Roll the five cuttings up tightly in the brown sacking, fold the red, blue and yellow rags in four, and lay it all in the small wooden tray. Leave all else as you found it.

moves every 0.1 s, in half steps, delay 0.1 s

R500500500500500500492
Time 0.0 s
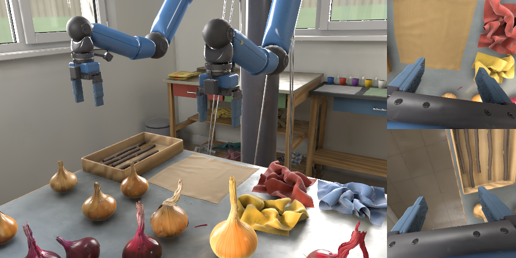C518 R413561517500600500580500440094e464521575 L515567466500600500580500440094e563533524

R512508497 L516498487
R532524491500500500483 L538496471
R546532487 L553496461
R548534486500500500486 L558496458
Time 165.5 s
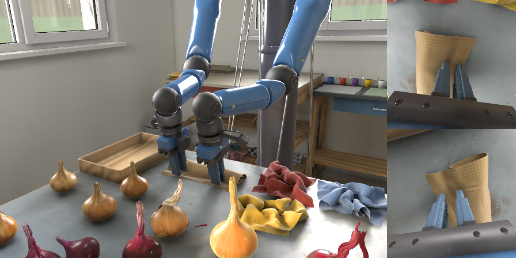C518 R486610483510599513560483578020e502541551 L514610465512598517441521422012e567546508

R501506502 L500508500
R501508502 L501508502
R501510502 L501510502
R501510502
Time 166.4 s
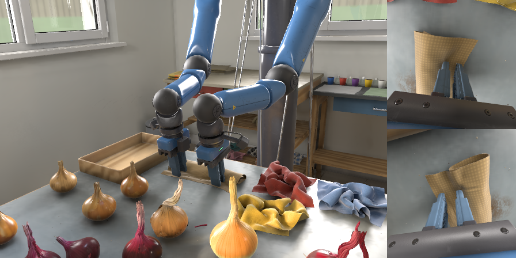C518 R486610483510599513560484579019e502541551 L514611465512598515441519422012e567546508

R503510505500500500507 L504510507498500501512
R503510505 L505510504
R503510505502500499503 L505510504500500500505
R503510505502500499500 L506510506498500501500
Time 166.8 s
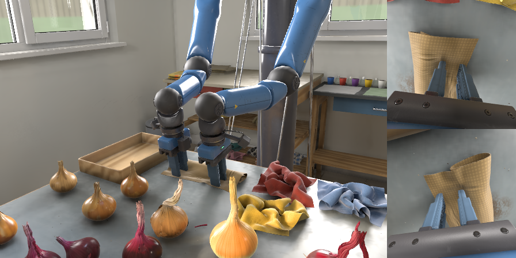C518 R486610484509599512560485579026e502542552 L514610466510599514441517421023e568548509

R503510505500500500503 L504510507498500501504
L504510507500500500500
R503510505502500499503 L506510506500502500506
R503510505502500499500 L507510507498502501500
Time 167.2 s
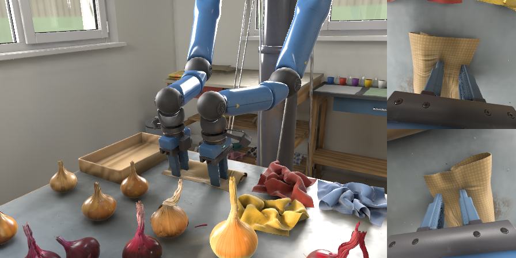C518 R486610484508599511560486579030e503543554 L515610466509599512441515421030e570549511

R503510505500500500504 L504510507498500501505
L504508507
R503510505 L506508506500500500500
hold
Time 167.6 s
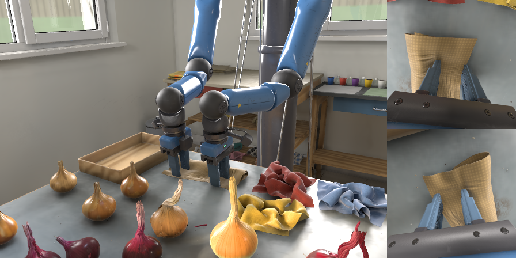C518 R487610484508599510560487579035e503544555 L516611467507599510440512421040e573551513

hold
hold
hold
R498506501
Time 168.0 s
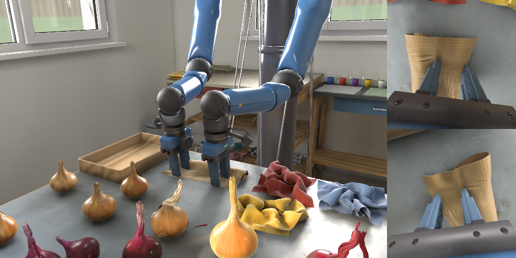C518 R487610485508599510560487579035e503544555 L516611467507599509440511421040e573551514

R496500498
R495492496
R497484495500500500503
R501476497494500499500
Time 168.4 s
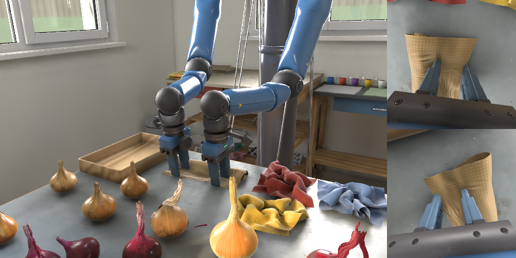C518 R486610484508599511560486579036e503543554 L516611467507599509440511421040e573551514

R503470501491498497506
R506466501491498497500
R507466500491500497503
R510472501491500497500
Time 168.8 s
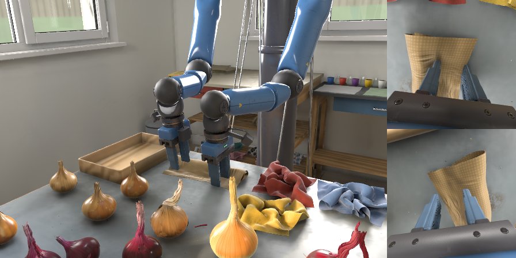C518 R487603484510599506559490580042e503546557 L516611467507599509440511421040e573551514

R513480501490498495503
R516490502490496492500
R519498504490496492503
R525500505490494492500
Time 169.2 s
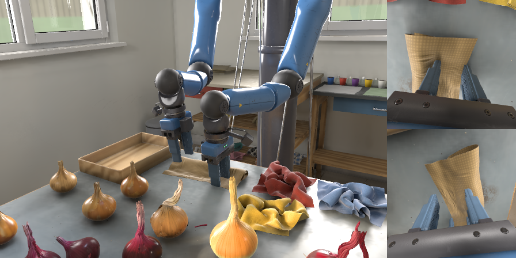C518 R490598484514599498558493581048e504548562 L516611467507599509440511421040e573551514

R532500505489494490503
R538500507489494490500
R540500510489494490504
R545500511489494490500
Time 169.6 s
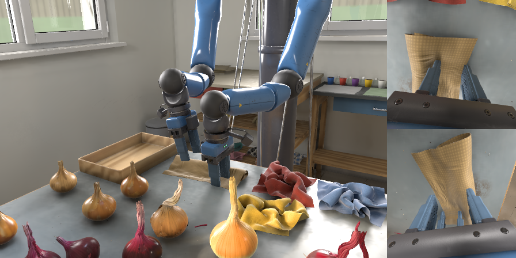C518 R496598486521597490554497584054e506551567 L516611467507599509440511421040e573551514

R545500511490494492500
R528502506
R508502502499500498500
hold
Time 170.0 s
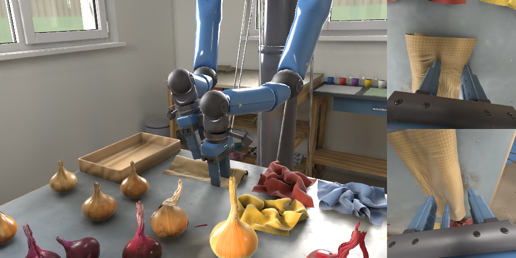C518 R505598488526595485550500586058e509554573 L516611467507599509440511421040e573551514

hold
hold
hold
R506508498500500500497
R511518498
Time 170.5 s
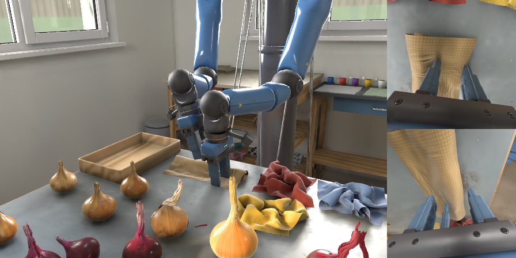C518 R505598488527595485551500586058e509554573 L516611467507599509440511421040e573551514

R509522499
R507520500
R504520500
R502520499
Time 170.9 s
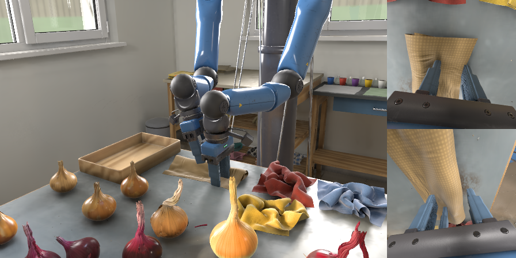C518 R507602488527595485551500586055e510555574 L516611467507599509440511421040e573551514

R502520499
R502520499
R500520500
R500518500
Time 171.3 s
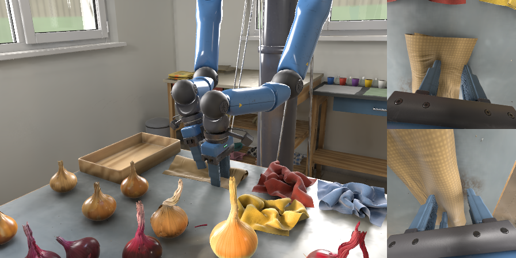C518 R507608488527595485550500586055e510555574 L516611467507599509440511421040e573551514

hold
R500504500
hold
hold
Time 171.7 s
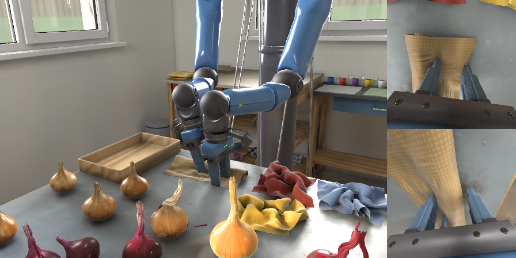C518 R507609488527595485551500586055e510555575 L516611467507599509440511421040e573551514

hold
hold
R498500497500500500497
hold
R497500495
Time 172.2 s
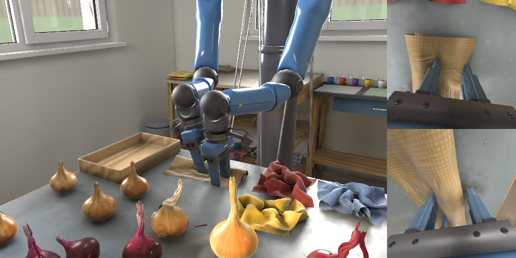C518 R507609488527595485551500586055e510555574 L516611467507599509440511421040e573551514

R498500494
R498500494500500500497
R498500497
R498500497500500500497
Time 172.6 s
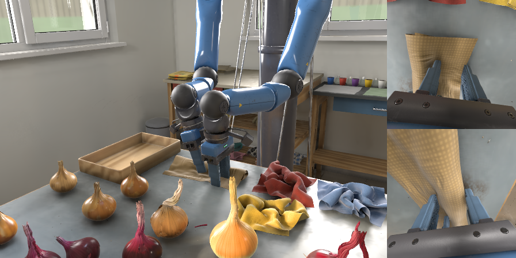C518 R507609487527595485550500586049e510554573 L516611467507599509440511421040e573551514

R497500495
R498500497500500500497
hold
hold
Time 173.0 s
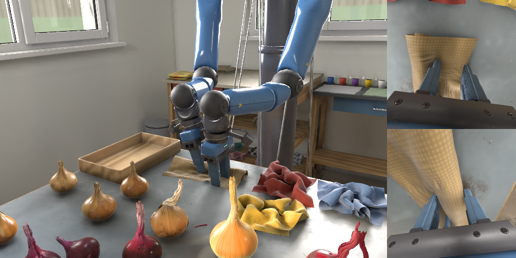C518 R506609487527595485550500586045e510554573 L516611467507599509440511421039e573551514

hold
hold
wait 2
L499500498
L498492494
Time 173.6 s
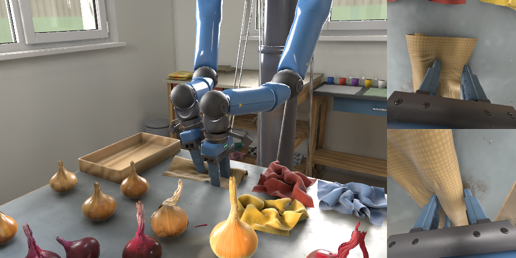C518 R506609487527595485550500586045e510554573 L516611467507599509440511421039e573551514

L497480492
L498470489
L506460487495500503500
R500500500 L517454482488500508500
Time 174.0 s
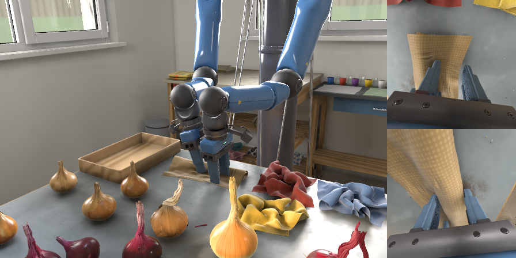C518 R506609486527595485550500586045e510554573 L515607466507599510440512421041e572550512

R502498499500500500497 L529452479488500510500
R502496499 L535452473489500509500
R500492500 L535462473493500504500
R497486499 L534472476
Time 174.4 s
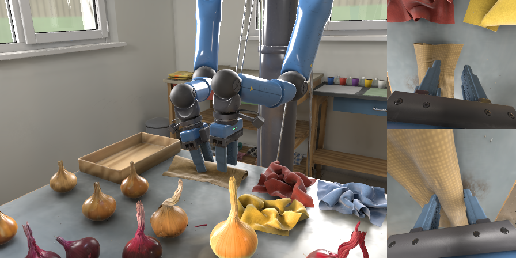C518 R506609486527595485550500586044e510554573 L521596461500600501440501420041e577553514

R496480500 L534476478
R496474500500500500497 L535478477
R494466502 L540482477
R493460500500500500497 L541486478
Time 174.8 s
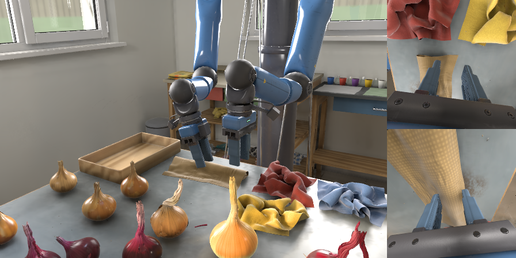C518 R506604486527595485550500586039e509554573 L529590455500600500440500420041e580553513

R493456500 L541488478
R491460501500500500497 L539494480
R494478502 L522498490
R498494501500500500497
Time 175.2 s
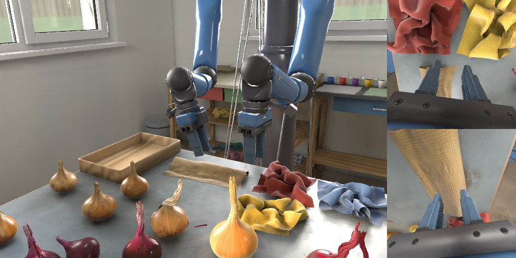C518 R504595486527595485550500586033e508553571 L538588451500600500440500420041e583553512

hold
R500500500500500500497
hold
R500500500500500500497
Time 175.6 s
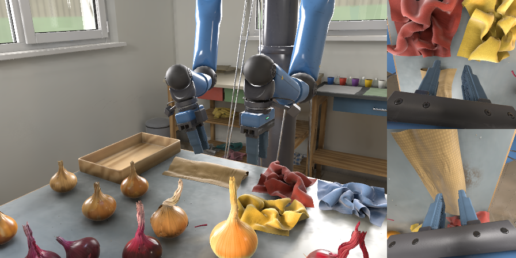C518 R503595486527595484551500586027e508553571 L538588451500600500440500420041e583554512

hold
R500500500500500500497
hold
R503500501501500502519
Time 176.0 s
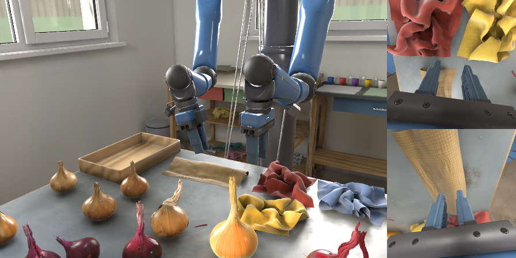C518 R503595486527595485551500586021e508553571 L538588450500600500440500420041e583554512

R508502502507498510500
R514504503510496520530
R516508502512496523500
R513512501513498525540
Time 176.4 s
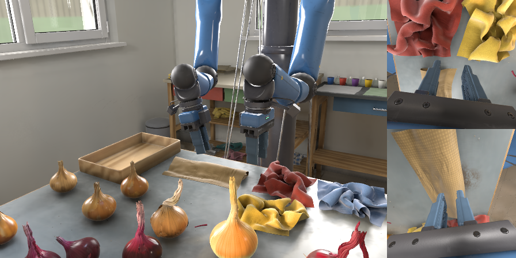C518 R505595487519597489549500587021e510553570 L538588451500600500440500420041e583554512

R508516502513498525500
R506520501511498521500
R503528498508498512500
R502534499
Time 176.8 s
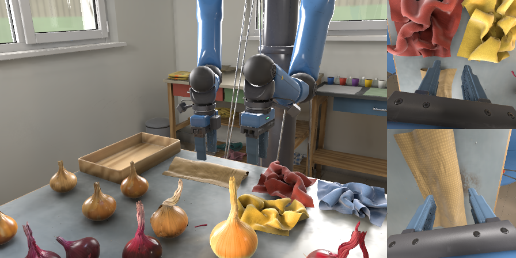C518 R507599487502600499548500588061e514552566 L538588450500600500440500420041e583554512

R501538502
R501536502
R500528500
R500520500
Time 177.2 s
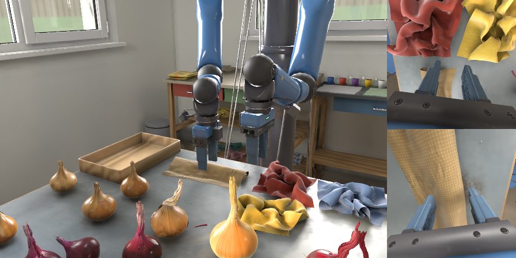C518 R507607487500600500547500588061e514552566 L538588450500600500440500420041e583554512

R500512500
R500508500
R500504500
hold
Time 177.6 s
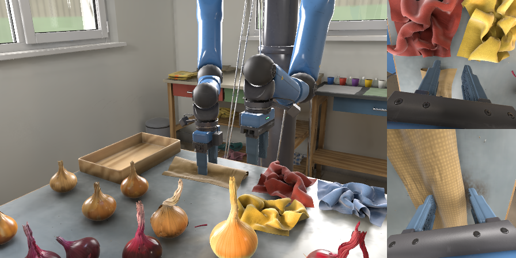C518 R507610487500600500547500588061e514552566 L538588450500600500440500420041e583554512

hold
R500502500500500500496
R499502498
R499500498
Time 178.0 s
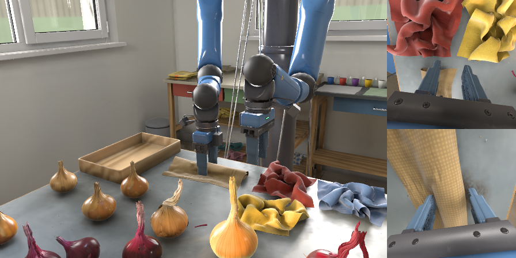C518 R507611487500600500547500588061e514552566 L538588451500600500440500420041e583554512

R498500497
R498500497500500500496
hold
R499500498500500500496
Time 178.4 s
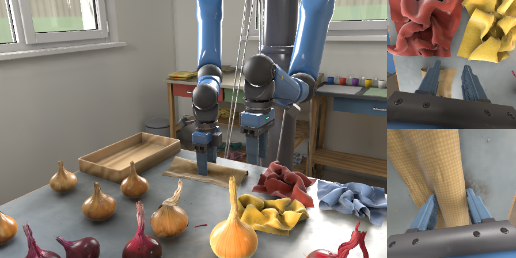C518 R507611486500600500547500588053e514551566 L538588450500600500440500420041e583554512

R500500496
R500500496500500500496
R498498497
R498498497500500500496
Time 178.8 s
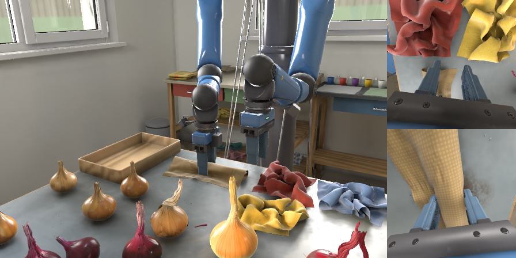C518 R507611485500600500547500588045e514551565 L538588451500600500440500420041e583554512

hold
R499502498500500500496
hold
R500502500500500500496
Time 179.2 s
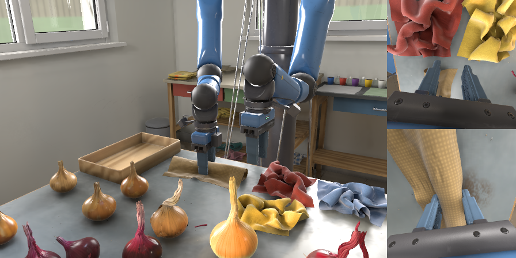C518 R506610485500600500547500588039e514551564 L538588451500600500440500420041e583554512

R500500500
R500500500500500500496
hold
R500500500500500500496
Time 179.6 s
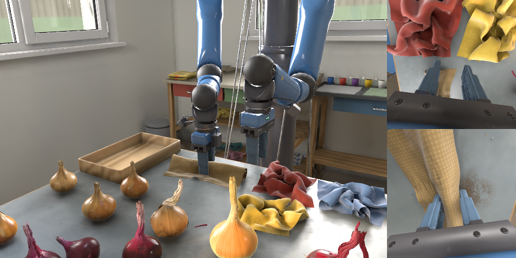C518 R506611485500600500547500588032e514551564 L538588450500600500440500420041e583554512

hold
R499500503500500500496
hold
R501502502500500500496
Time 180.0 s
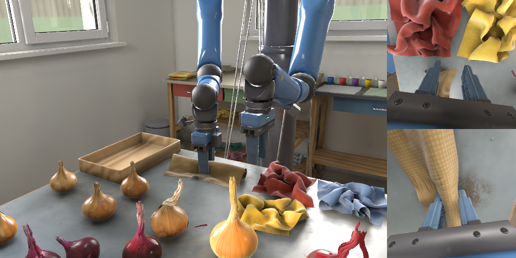C518 R506610485500600500547500588028e514551564 L538588450500600500440500420041e583554512

R500502500
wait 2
R500494500
R500488500
R500482500
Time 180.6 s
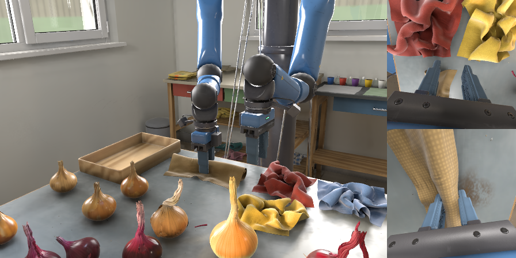C518 R506610485500600500547500588027e514551564 L538588450500600500440500420041e583554512

R500476500
R500474500
R498474501500500500497
R497470502
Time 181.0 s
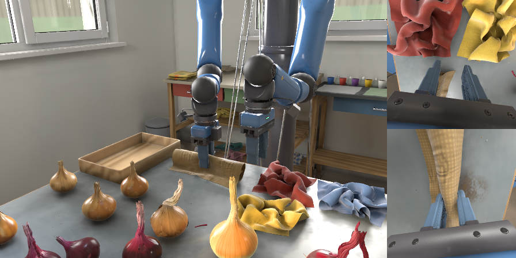C518 R506605485500600500547500588024e514551564 L538588451500600500440500420041e583554512

R495466503500500500497
R493464504
R492464505
R495476503500500500497
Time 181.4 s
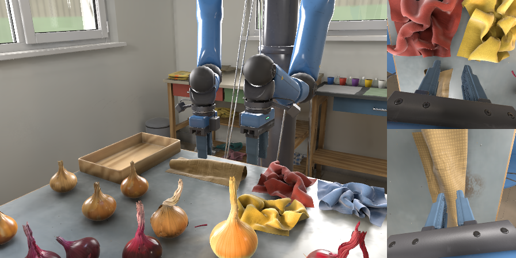C518 R505597485500600500547500588021e513551564 L538588450500600500440500420041e583554512

hold
R500500500500500500497
R500500500
R500500500500500500497
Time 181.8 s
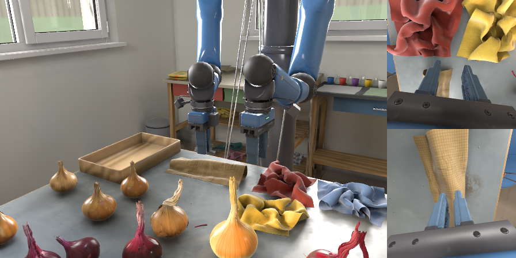C518 R505595486500600500547500588015e513551564 L538588450500600500440500420041e583554512

hold
R500498500500500500497
hold
R500500500500500500497
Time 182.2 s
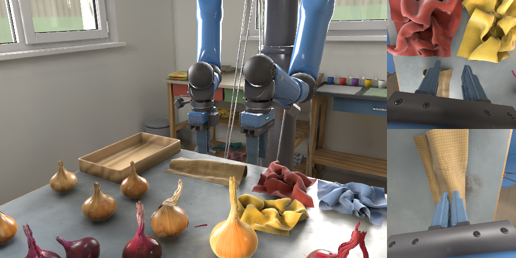C518 R505595486500600500547500588008e513551564 L538588450500600500440500420041e583554512

hold
R494500502500500500517 L493500507500500500493
R467500504502502499500 L465506527503498498500
R441500507505504497515 L442512547505494497500
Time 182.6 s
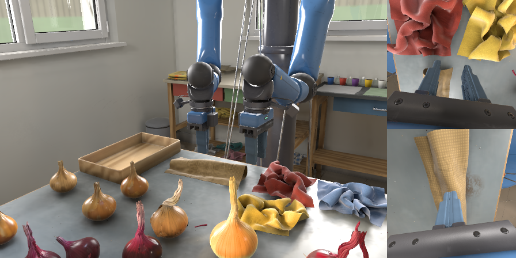C518 R503595486501600500547500588000e513550564 L537588452500600500440501420041e583554512

R432502506507504496500 L435516551505494497493
R439504506507504496496 L440520548505494497493
R451504505506504498500 L451524541505494497493
R463506505506506498500 L461526532505494497493
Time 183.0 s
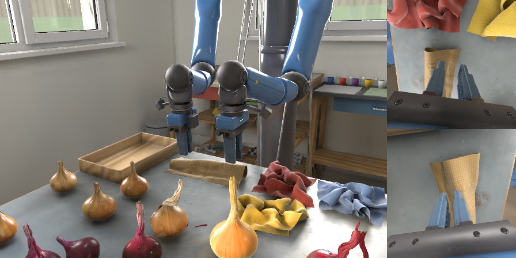C518 R489596487504600505550494586013e507549561 L523593463504600504444506417023e578553514

R475506502505506497500 L475526523506496498493
R484510501505504497500 L485528514508496497493
R492524503509502496500 L494534506508496495500
R498538501511500495500 L499540503510498493500
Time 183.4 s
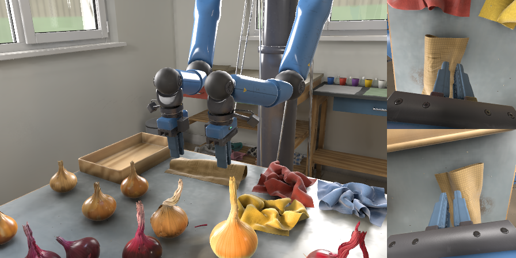C518 R484598488506599509553489584013e504547559 L518599467506599510447512416013e574552514

R500544500512500492500 L501542502512500492500
R500542500510500493500 L503536501510500493500
R501532502505500497500 L503528501
R503522501 L501520502
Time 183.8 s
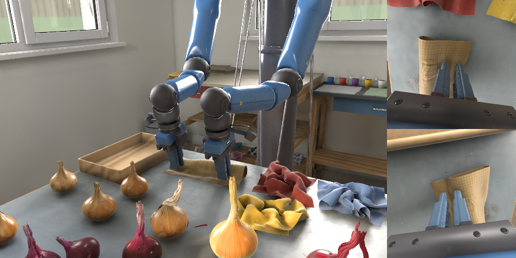C518 R484608488511598518552479583013e501543554 L519608467511598518448521417013e571549511

R504516502 L502514503
R502514503 L502518503500502500497
R501512502500500500497 L502522503501500502509
R500512500 L502524503501500502500
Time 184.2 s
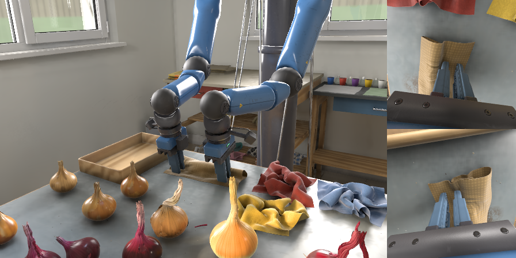C518 R485610488511598517552480583013e501542553 L518609467512598517448521417013e571549510

hold
R500512500502500499496
R500512500502500499509
hold
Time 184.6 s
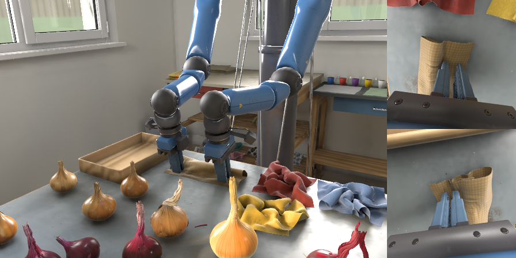C518 R484611488511598517552480583007e501542553 L518609467512598517448521417013e571549510

hold
hold
hold
hold
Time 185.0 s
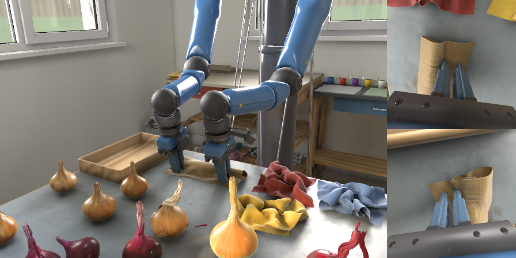C518 R485610488511598517552480583011e501542553 L518609467512598517448521417012e571549510

L501516502
L500510500
L498510497
R499512503 L497510495
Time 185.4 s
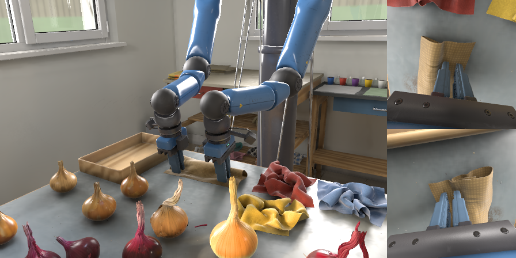C518 R485610488511598517552480583011e501542553 L518609467511598517448521417012e571549510

L496512493
L496512493
L498514497
L501516497
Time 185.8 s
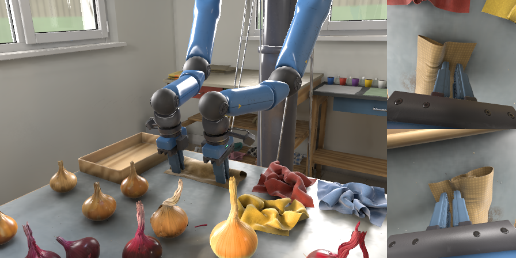C518 R485610488511598517552480583011e501542553 L517609466511598518448521417012e570548509

L502518499
L502520499
hold
hold
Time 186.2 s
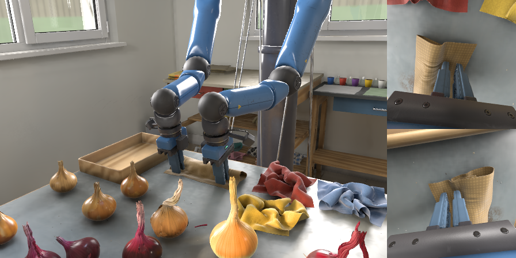C518 R485610488511598517552480583011e501542553 L517610465511598518448521417012e569547508

L501512502
hold
hold
hold
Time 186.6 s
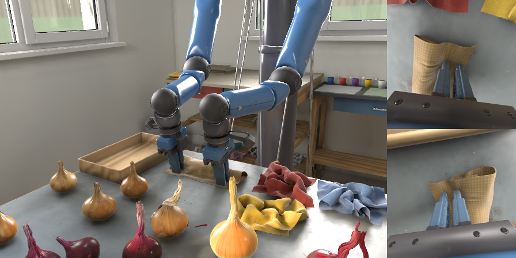C518 R485610488511598517552480583011e501542553 L517611465510598517448520417011e570548509

hold
R500512504500500500505 L501510502502500499504
R502512506498500501509 L502510503500500500506
hold
